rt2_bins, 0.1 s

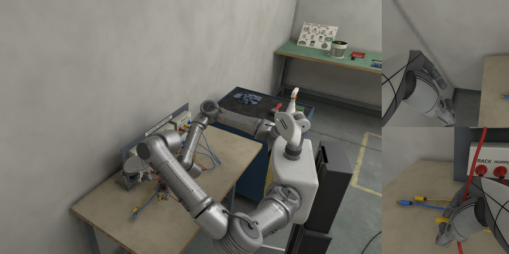R 643 53 53, 21 55 -81, 94 -35 0, 1, tips 18 38 122, 19 63 124, 7 47 68, -11 46 60. L 602 349 462, 5 -17 -98, -96 -29 0, 10, tips 17 -32 122, 18 -70 124, 7 -47 80, -11 -43 71. Base. Camera 245 1027 1171, 20 -81 -54, -97 -24 1

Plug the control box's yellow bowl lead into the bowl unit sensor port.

0 119 131 143 128 128 114 255 128 128 128 128 126 128 128 128 128 128 128 128 128 128 128 128 128 128 230 128 128 128 128 128 128 128 128 128 128 128 128 128 128 128
